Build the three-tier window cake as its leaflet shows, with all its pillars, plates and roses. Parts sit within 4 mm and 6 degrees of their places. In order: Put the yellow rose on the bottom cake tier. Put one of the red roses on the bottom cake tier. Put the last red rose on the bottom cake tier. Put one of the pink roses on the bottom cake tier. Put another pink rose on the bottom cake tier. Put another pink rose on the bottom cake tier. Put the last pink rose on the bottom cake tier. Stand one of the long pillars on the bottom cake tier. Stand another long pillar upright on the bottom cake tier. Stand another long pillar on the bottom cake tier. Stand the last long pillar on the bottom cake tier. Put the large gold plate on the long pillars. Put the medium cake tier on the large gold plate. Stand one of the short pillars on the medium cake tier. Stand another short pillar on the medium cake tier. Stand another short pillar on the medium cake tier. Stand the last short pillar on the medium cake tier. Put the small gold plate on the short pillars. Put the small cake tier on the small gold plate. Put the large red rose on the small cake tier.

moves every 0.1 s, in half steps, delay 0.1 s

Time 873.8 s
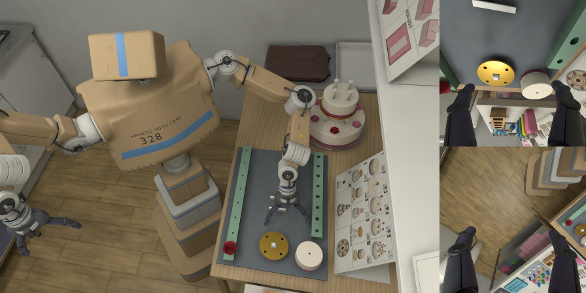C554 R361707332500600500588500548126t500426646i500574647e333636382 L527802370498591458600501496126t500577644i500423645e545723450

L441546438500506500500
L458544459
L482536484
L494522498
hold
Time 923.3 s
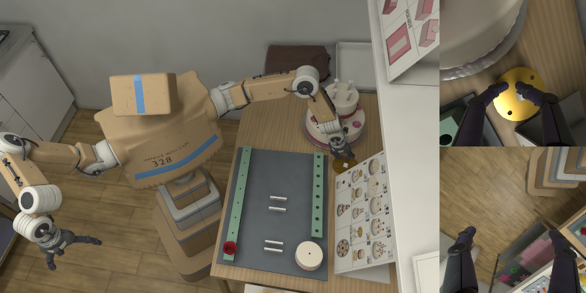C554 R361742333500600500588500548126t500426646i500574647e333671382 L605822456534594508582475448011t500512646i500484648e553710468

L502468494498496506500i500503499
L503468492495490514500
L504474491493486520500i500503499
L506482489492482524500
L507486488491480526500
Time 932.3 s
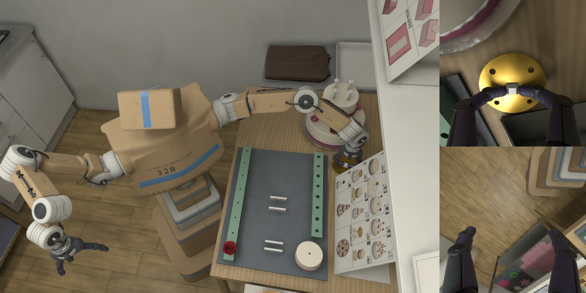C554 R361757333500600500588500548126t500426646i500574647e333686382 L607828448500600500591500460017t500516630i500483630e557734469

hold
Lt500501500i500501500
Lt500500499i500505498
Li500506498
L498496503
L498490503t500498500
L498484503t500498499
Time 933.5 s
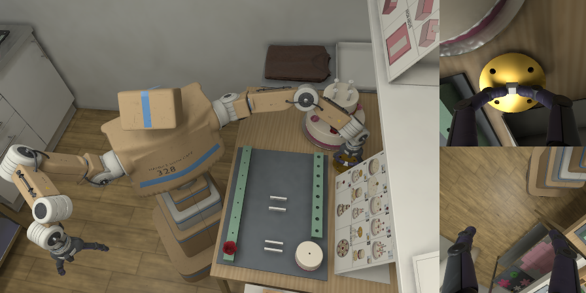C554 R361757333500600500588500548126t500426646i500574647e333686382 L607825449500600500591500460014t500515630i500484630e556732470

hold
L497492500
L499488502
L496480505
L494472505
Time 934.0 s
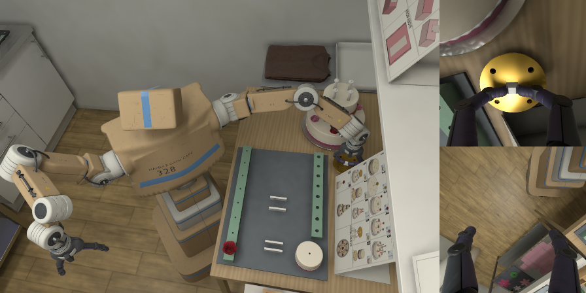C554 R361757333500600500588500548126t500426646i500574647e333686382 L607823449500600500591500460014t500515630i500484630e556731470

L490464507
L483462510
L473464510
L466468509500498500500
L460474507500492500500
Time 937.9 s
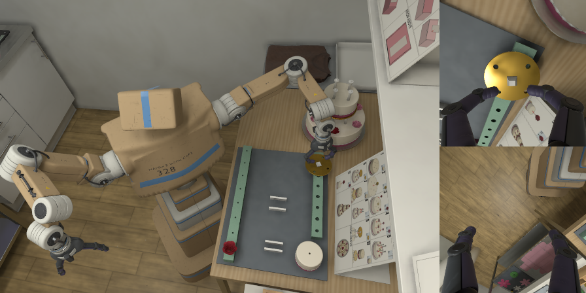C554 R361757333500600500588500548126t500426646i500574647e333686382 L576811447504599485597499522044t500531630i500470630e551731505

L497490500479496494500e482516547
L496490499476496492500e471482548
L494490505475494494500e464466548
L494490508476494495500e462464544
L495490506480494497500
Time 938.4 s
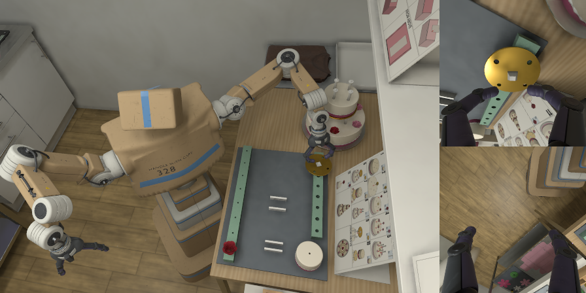C554 R361757333500600500588500548126t500426646i500574647e333686382 L575809447510593465596499527044t500531630i500470630e543727517

L496490505487496498500
L499492504491498498500
L499494502
hold
hold
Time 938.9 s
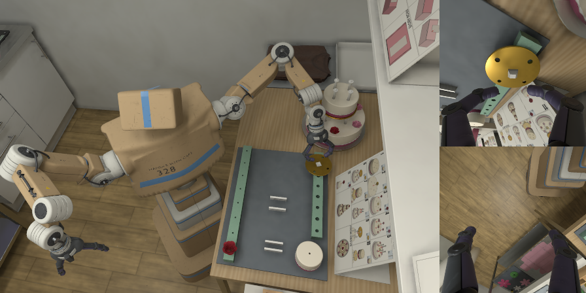C554 R361757333500600500588500548126t500426646i500574647e333686382 L575808447512590459596500529044t500531630i500470630e540725520

hold
Lt500501502i500498502
Lt500509509i500490509
Lt500522515i500475516
Lt500536513i500464513
Lt500531506i500469506
hold
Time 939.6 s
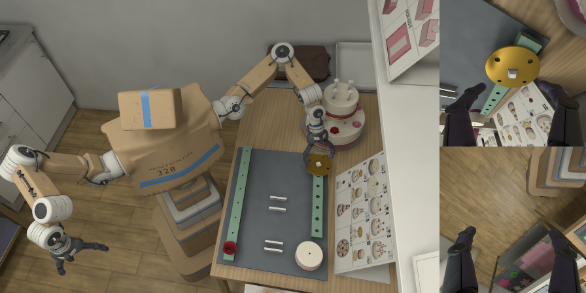C554 R361757333500600500588500548126t500426646i500574647e333686382 L575808447512590459596500529118t500567647i500433647e540725520

Lt500508499i500493500
Li500498500
hold
L499504502
L500514503
L500524503
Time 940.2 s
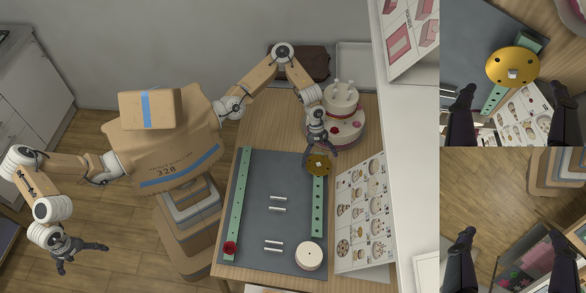C554 R361757333500600500588500548126t500426646i500574647e333686382 L575809447512590459596500529126t500575646i500426647e541726520

L498530503
L497528500
L499526502
L498518503
L499506502
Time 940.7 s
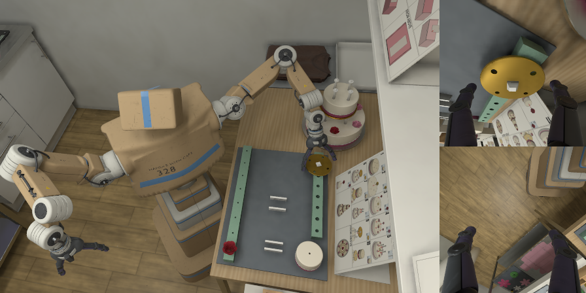C554 R361757333500600500588500548126t500426646i500574647e333686382 L575817447512591459596501529126t500575646i500426647e542729519

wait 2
Lt500495500i500505500
hold
Lt500495500i500504500
Lt500496500i500504500
L497498500t500496500i500504500
Li500504500
Lt500497500i500504500
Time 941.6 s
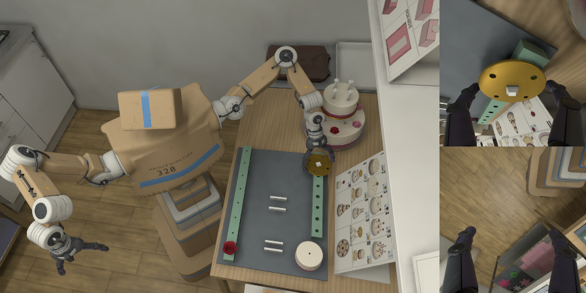C554 R361757333500600500588500548126t500426646i500574647e333686382 L575818447512590459596500529113t500565646i500436647e542729519

Li500504500
Lt500497500i500499500
Lt500499501i500503501
Lt500492502i500514502
Lt500485502i500526502
Lt500482502i500528502
Lt500481501i500528501
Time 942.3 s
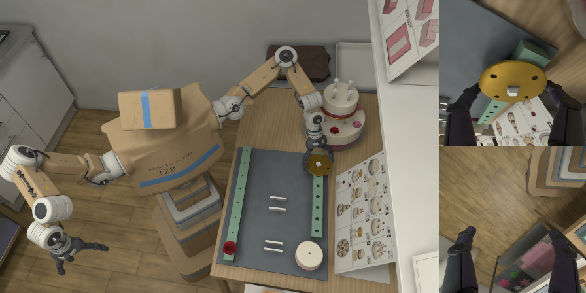C554 R361757333500600500588500548126t500426646i500574647e333686382 L575818447512590459596500529107t500562647i500439647e542729519

hold
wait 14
L499488502
L499482502
L497480500
L497480500
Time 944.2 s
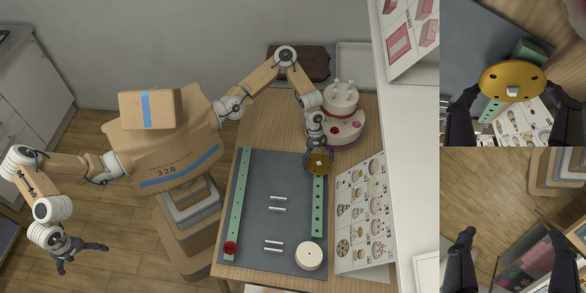C554 R361757333500600500588500548126t500426646i500574647e333686382 L575815447512590459596500529107t500562646i500439647e542728519

L497484500
hold
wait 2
R497496500 L499494502
R497488500e501490498 L499488502e501490498
R498478503e498478499 L499476502e502478497
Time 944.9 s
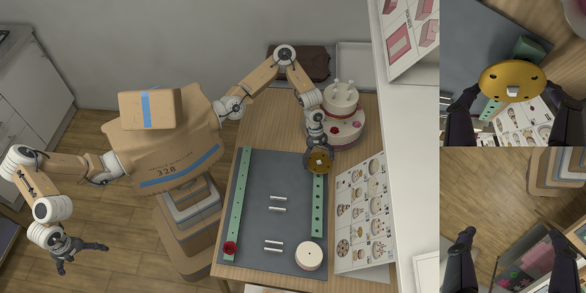C554 R361757333500600500588500548126t500426646i500574647e334685382 L575813447512590459596501529107t500562646i500439647e541726520

R498468503e498468499 L499466502e502466497
R497458500e503460500 L497456500e501460498
R497450500e507456500 L497448500e500456500
R497444500e509454502 L497442500e499454502
R497452500e504458501 L499450502e500456500
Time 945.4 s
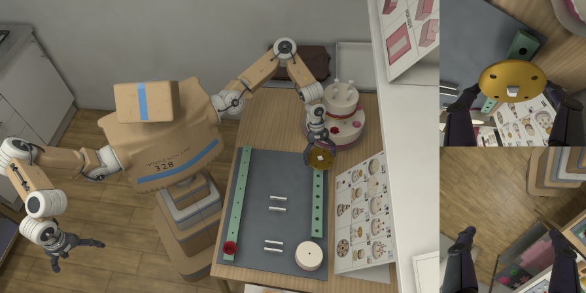C554 R361746333500600500588500548126t500426646i500574647e334674383 L575802447512590459596500529107t500562646i500439647e541715520

R497458500e501460498 L499456502e501460498
R497458500e501460498 L497456500e501462498
R497456500e500458500 L497454500e500460500
R496458502e500458500 L497454500e501458498
R496460502e498460499 L499458502e501460498
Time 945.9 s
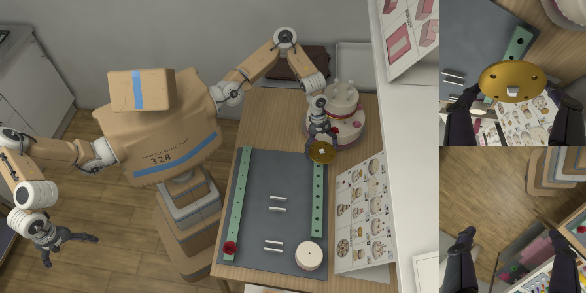C554 R361733333500600500588500548126t500426646i500574647e334663383 L575789447512590459596500529107t500562646i500439647e541703520

R497458500e501460498 L499458502e501462498
R499458502e503460500 L496456502e500462500
R499458502e503460500 L496454502e500460500
R497458500e501460498 L497456500e501460498
R497458500e501460498 L497458500e502460497
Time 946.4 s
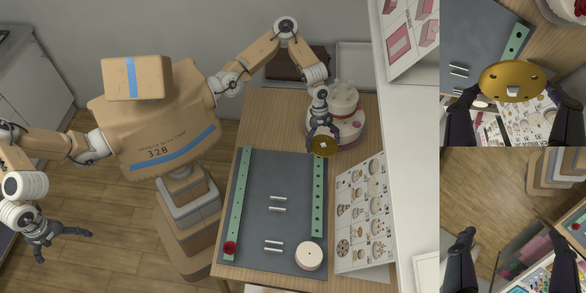C554 R361723333500600500588500548126t500426646i500574647e335652383 L575779447512590459596500529107t500562646i500439647e541692520

R497458500e501460498 L497456500e501460498
R496460502e501460498 L499458502e501462498
R496458502e501460498 L499456502e501460498
R497460500e501460498 L496458502e501460498
R497464500e498460496 L496460502e502460497
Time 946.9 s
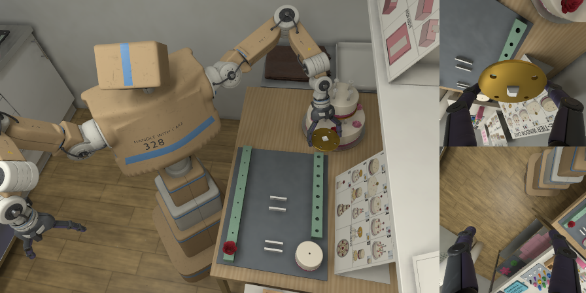C554 R361711333500600500588500548126t500426646i500574647e335641383 L575767447512590459596500529107t500562646i500439647e541681520

R497472500e493466492 L497470500e505466496
R498484503e496482495 L499482502e505480496
hold
hold
R497496500
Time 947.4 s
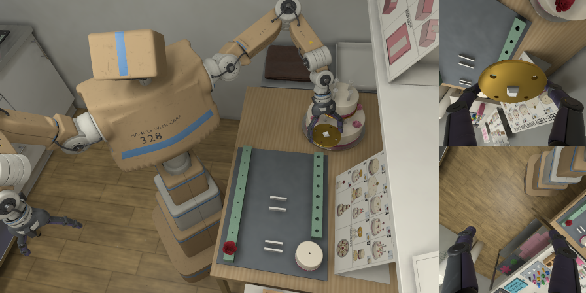C554 R361708333500600500588500548126t500426646i500574647e333636382 L575764447512591459596501529107t500562646i500439647e542676519

hold
hold
L497490500
L498482503
L501472508500498500500
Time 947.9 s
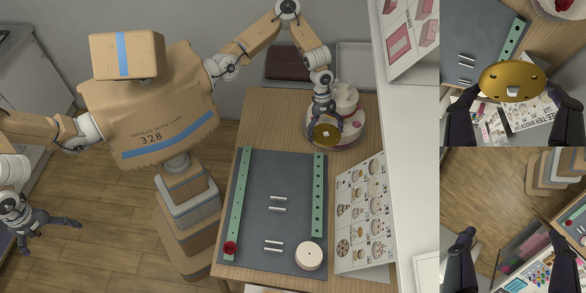C554 R361707333500600500588500548126t500426646i500574647e334636382 L576763447512590459596500529107t500562646i500439647e541675520

L504462515500496500500
L508456529500486500500
L514456541500476500500
L518462546500468500500
L520468547500466500500
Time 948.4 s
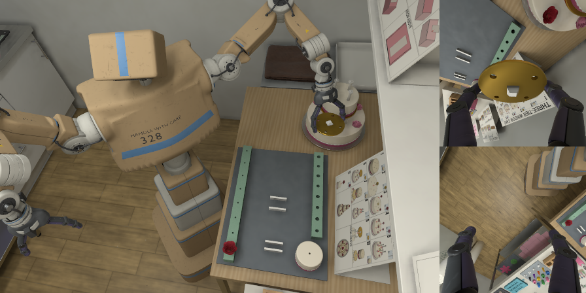C554 R361707333500600500588500548126t500426646i500574647e334636382 L579753456519590462589500545107t500562646i500439647e535668524

L521474548500466500500
L520478547501466498500
L520482547501466498500
L520484550500464500500
L520486550500466500500
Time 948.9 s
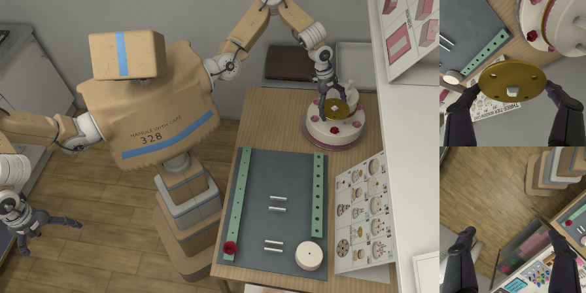C554 R361707333500600500588500548126t500426646i500574647e334636382 L586748469530590470570500571107t500562646i500439647e529664528

L521488551501464498500
L521490551501464498500
L523492552500464500500
L523494555500466500500
L525496556500466500500
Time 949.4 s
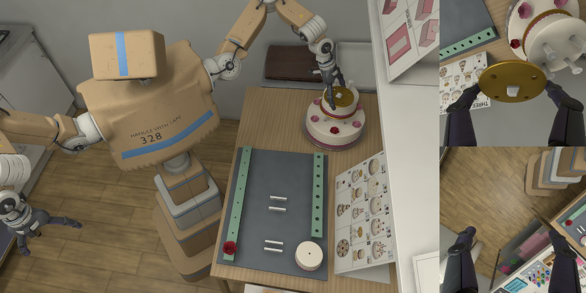C554 R361707333500600500588500548126t500426646i500574647e334636382 L593746483538590481543500590107t500562646i500439647e526663529

L527500560500468500500
L529502564501470498500
L526508562503476500500
L524512558503482500500
L521514548501490498500
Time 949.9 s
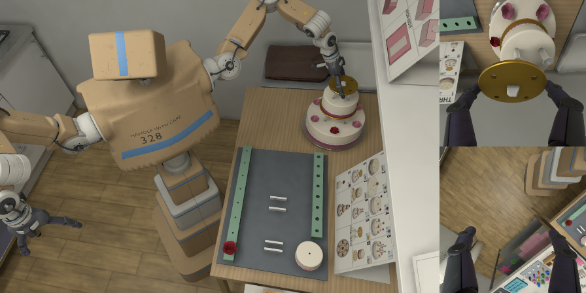C554 R361707333500600500588500548126t500426646i500574647e334636382 L601749500541591492519500598107t500562646i500439647e527664530

L515514536
L508510526500498500500
L504504515
hold
hold
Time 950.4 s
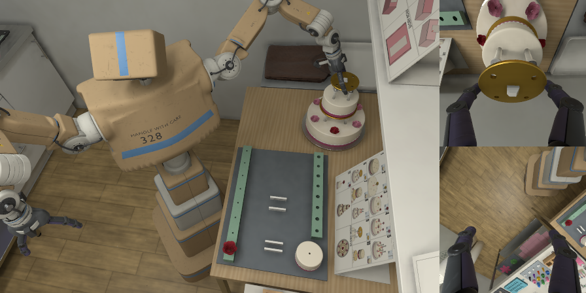C554 R361707333500600500588500548126t500426646i500574647e334636382 L604752506541591493517500598107t500562646i500439647e527666530

L497496500
hold
L497498500
L494504501
L494512501501498498500
L494516501
L496516502
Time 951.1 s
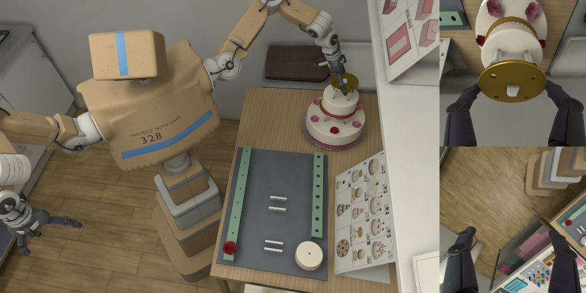C554 R361707333500600500588500548126t500426646i500574647e334636382 L603755506542590494516499599107t500562646i500439647e528667530

L497514500
L497512500
hold
L496498502
L496498502
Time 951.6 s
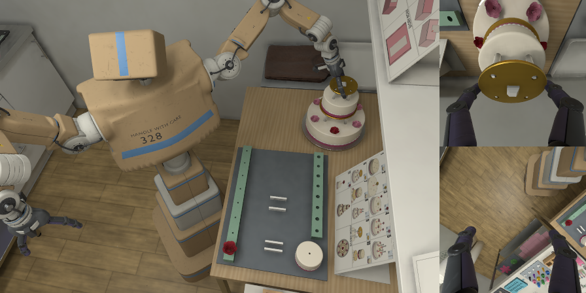C554 R361707333500600500588500548126t500426646i500574647e334636382 L603758506542590494516499599107t500562646i500439647e529669531

hold
R499500502 Lt500486502i500521502
R505516506498498499500 Lt500495501i500507501
R513536510497494498500 L497496500t500501500i500499500
R519556514492486494500 Lt500503500i500497500
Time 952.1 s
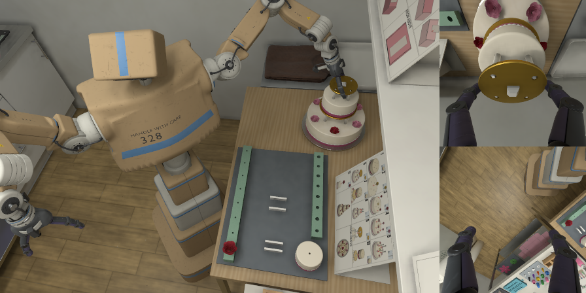C554 R363711334500600499587500549126t500426646i500574647e331638381 L603758506542590494516499599109t500563646i500437647e529669531

R525568516487478490500 Lt500505500i500496501
R527568518484474488500 Lt500508500i500490500
R527564518482472487500 L497492500t500508500i500492500
R527562518482470484500 L499474502
R525562516485470484500 L497454500t500501500
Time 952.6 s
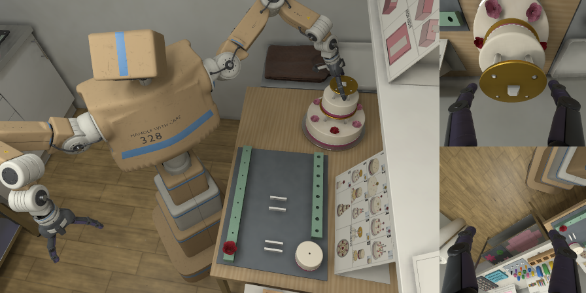C554 R372732338514598485570500571126t500426646i500574647e317650377 L604755506542590494516499599126t500574646i500427647e528668530

R524562515486470482500 L494436495
R524564515486470482500 L491426486498504499500
R522564517487470480500 L483436462498510499500
R524564518487470480500 L474458435500516497500
R525564516489472482500 L468490416498520496500
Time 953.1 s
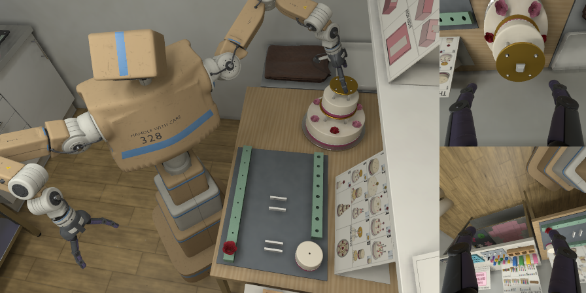C554 R379747342533592481550500586126t500426646i500574647e306668373 L600741498543590491523499597126t500573646i500427647e524661529

R524564515490472480500 L465516406498522496500
R522562514490472480500e462646504 L465530406498522496500
R526564515492470481500e476686512 L464534405498524496500
R528566516493470480500 L464536405496524495500
R524566515496472479500 L464538405495524496500
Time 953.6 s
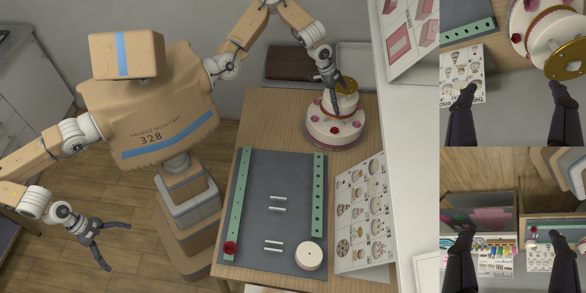C554 R387765345555583487524500597126t500426646i500574647e300710375 L591749471544588480543499590126t500573646i500427647e531665526

R524564515496472479500 L465538406495524496500
R525564516496472479500 L467536408498524496500
R526566515496472479500 L465538406498524496500
R526564512498472479500 L464538405495524496500
R526564512500470480500 L464536405495524496500
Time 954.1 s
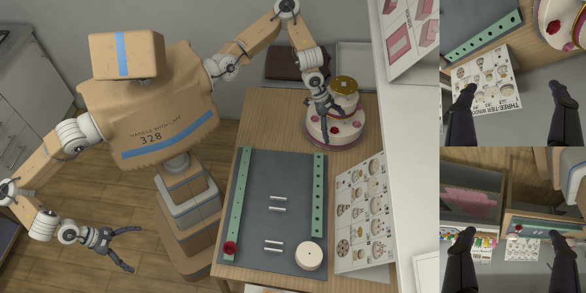C554 R395783349572570502498499600126t500426646i500574647e304731382 L582760445541586469562499578126t500573646i500427647e545679517

R525564514500470480500 L465536406495524496500
R523564512501472478500 L467536408495524496500
R523566512503472480500 L464538408495524496500
R523572510504474481500 L465536406496522495500
R520572510505476484500 L465536406496522495500
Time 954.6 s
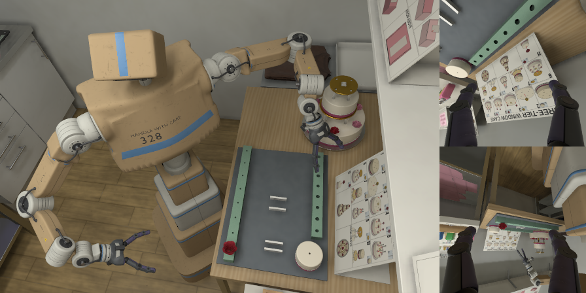C554 R402802353580554525471500596126t500426646i500574647e317743377 L573770419535583457578500563126t500573646i500427647e552709502

R514562508502484491500 L465538404497524498500
R505542504500494497500 L465536406494524498500
R500524503 L463536407494524498500
L464536408495524496500
R497498500 L467534408495522496500
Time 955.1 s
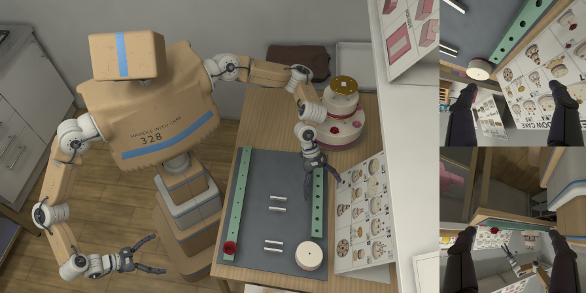C554 R405812354581549532463500593126t500426646i500574647e327746372 L564781392525581448590500543126t500573646i500427647e550728483

L465536406494522498500
L465536406494524498500
L467536408494524498500
L469536409492522497500
L469538412492522497500
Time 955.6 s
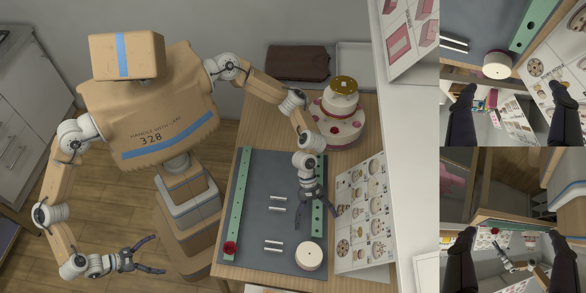C554 R404812354581550531464500593126t500426646i500574647e326746372 L554792365514579440597500522126t500573646i500427647e543736463

L471544416494520498500
L475548426496514499500
L485544454496508499500
L494536481
L502518497
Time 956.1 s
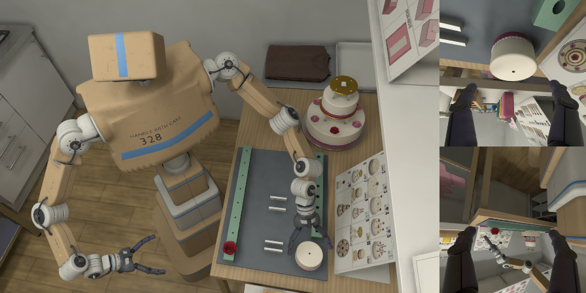C554 R404812354581550531464500593126t500426646i500574647e326746372 L548804348507577436599500510126t500573646i500427647e534738447

L503504502
hold
hold
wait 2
R500496503 L501496506
R499494504
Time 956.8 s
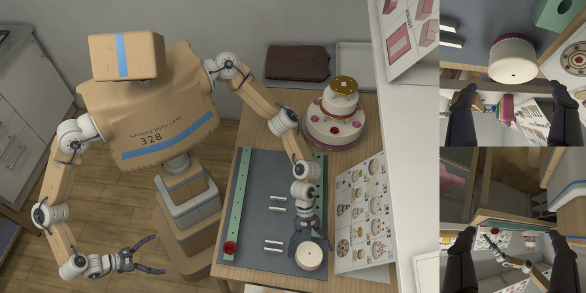C554 R404812354581550531464500593126t500426646i500574647e326746372 L549805348507577436599500511126t500573646i500427647e534739447

L502498504
hold
hold
hold
L500514503t500495500i500504500
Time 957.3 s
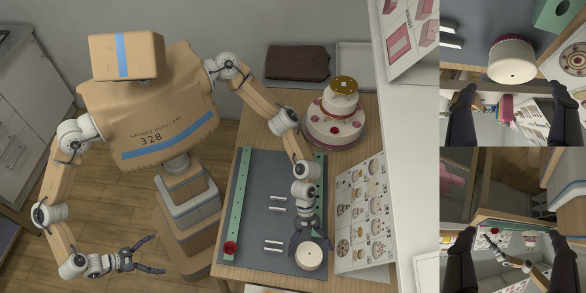C554 R404812354581550531464500593126t500426646i500574647e326746372 L549805349507577436599500511126t500573646i500427647e534739447

L500532503
L500538503i500503499
L500532503t500497499i500503499
L500518503t500497500i500504500
Lt500497500i500505500
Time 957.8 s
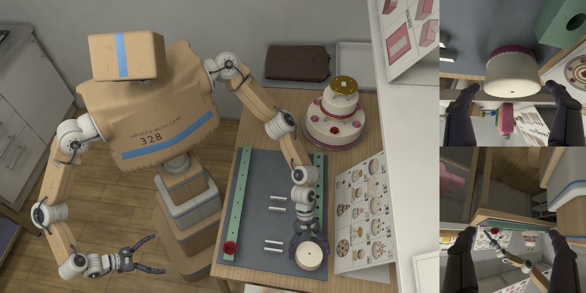C554 R404812354581550531464500593126t500426646i500574647e326746372 L549814348507577436599500511116t500566646i500433647e530740444

Lt500497500i500505500
Lt500497500i500504500
Lt500497500i500504500
Li500504500
Lt500497500i500504500
Lt500497500i500504500
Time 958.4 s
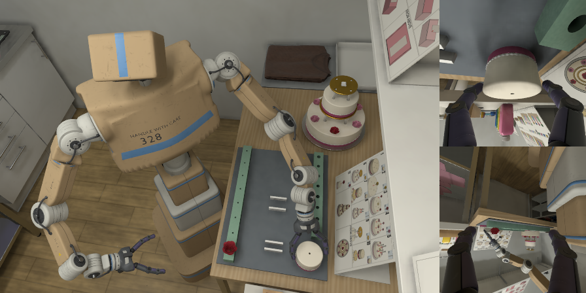C554 R404812354581550531464500593126t500426646i500574647e326746372 L549814348507577436599500511102t500561646i500442647e530740444

Lt500497500i500504500
Lt500497500i500505500
Lt500497500i500505500
Lt500497500i500499500
Lt500497500i500499500
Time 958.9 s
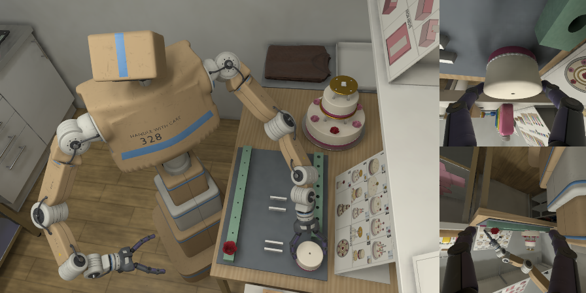C554 R404812354581550531464500593126t500426646i500574647e326746372 L549814348507577436599499511094t500555646i500445647e530740444

Lt500494501i500512501
Lt500485500i500527499
Lt500477499i500538496
Lt500477499i500536496
Lt500475498i500537495
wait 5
L498494503
L499478504
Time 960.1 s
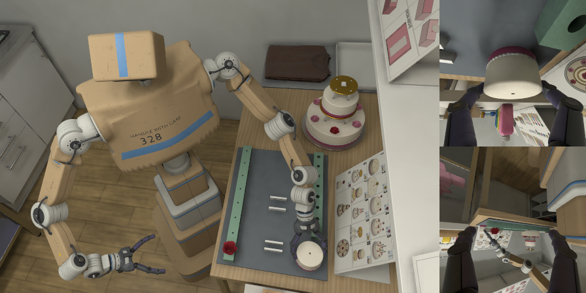C554 R404812354581550531464500593126t500426646i500574647e326746372 L549813348507577436599500511089t500554646i500448647e530740444

L503456510500498500500
L514436528500492500500
L528426549500486500500
L539426567499480502500
L545438576499476502500
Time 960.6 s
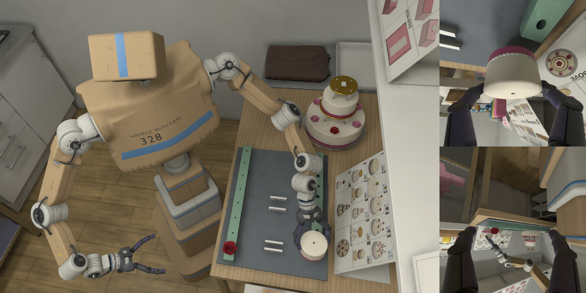C554 R404812354581550531464500593126t500426646i500574647e326746372 L555798358514577437598499521089t500554646i500448647e539739458

L550444583500474500500
L552450584500474500500
L551454586500474500500e529470562
L551452589500474500500
L547454588500476503500
